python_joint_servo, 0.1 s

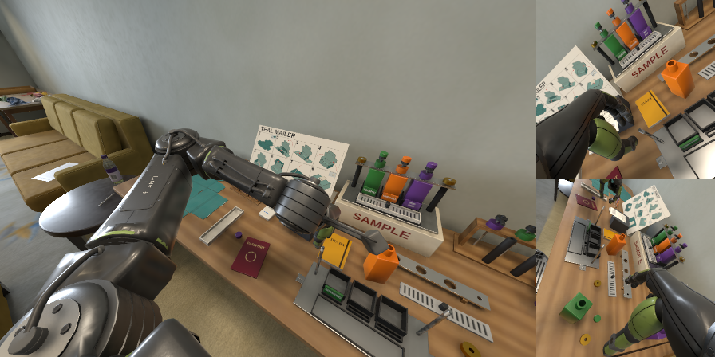R joints 49 78 -17 96 112 -96 -41, 392 -401 240, 0 1 -100, 47 88 0, 96, tips 15 -12 123, 23 106 124, 6 106 125, -10 40 66, -21 39 60. L joints 101 40 -89 136 60 -91 93, 398 92 175, 7 0 -100, -100 5 -7, 24, tips 15 -27 124, 24 -67 125, 6 -66 125, -10 -40 66, -21 -39 59. Torso joints 356. Base. Head 34 35. Camera 95 47 542, 68 46 -57, 56 -83 0
right.servo_j([0.856, 1.354, -0.302, 1.675, 1.959, -1.680, -0.712])
right.gripper.move(0.096)
right.move_thumb(0.015, -0.012, 0.123)
right.move_index(0.023, 0.106, 0.124)
right.move_middle(0.006, 0.106, 0.125)
right.move_ring(-0.010, 0.040, 0.066)
right.move_little(-0.021, 0.039, 0.060)
left.servo_j([1.763, 0.700, -1.562, 2.375, 1.052, -1.593, 1.619])
left.gripper.move(0.024)
left.move_thumb(0.015, -0.027, 0.124)
left.move_index(0.024, -0.067, 0.125)
left.move_middle(0.006, -0.066, 0.125)
left.move_ring(-0.010, -0.040, 0.066)
left.move_little(-0.021, -0.039, 0.059)
torso.move(0.356)
base.move(0.000, 0.000, 0.000)
head.move(0.589, 0.603)

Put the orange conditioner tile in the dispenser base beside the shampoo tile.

right.servo_j([0.850, 1.357, -0.301, 1.676, 1.961, -1.677, -0.716])
right.move_middle(0.005, 0.106, 0.125)
left.servo_j([1.754, 0.914, -1.577, 2.344, 1.039, -1.450, 1.411])
left.gripper.move(0.025)
left.move_ring(-0.010, -0.040, 0.065)
